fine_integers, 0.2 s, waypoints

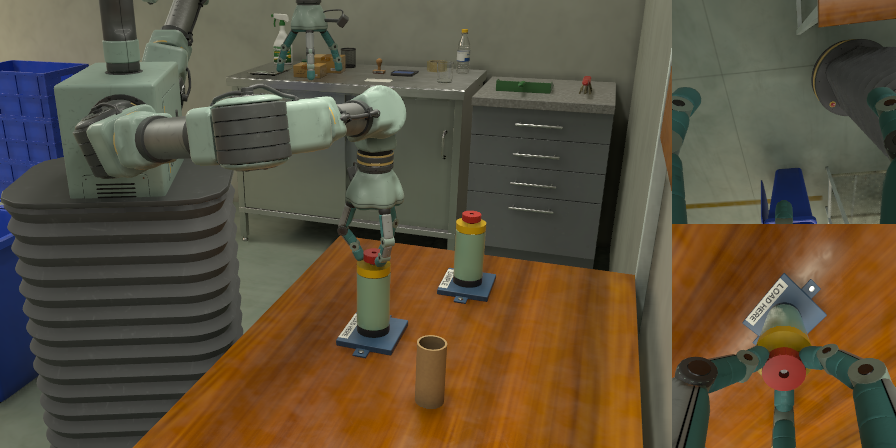R 469 -270 159, 0 0 -100, 98 -21 0, 29, tips 0 -23 147, 19 12 147, -20 12 146. L 382 355 374, 0 0 -100, 0 -100 0, 142, tips 0 82 147, 71 -41 147, -71 -41 147. Base. Camera 342 -1356 635, 5 93 -36, 100 -6 -1
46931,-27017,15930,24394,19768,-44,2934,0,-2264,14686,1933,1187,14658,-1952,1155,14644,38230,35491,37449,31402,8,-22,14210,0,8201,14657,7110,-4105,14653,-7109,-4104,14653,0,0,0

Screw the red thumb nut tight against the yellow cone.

46956,-27000,15926,28520,13160,-64,1473,0,-789,14107,261,103,13799,-363,292,13858,38253,35471,37447,31408,9,-35,14210,0,8202,14656,7110,-4105,14653,-7109,-4105,14653,-2,13,-3
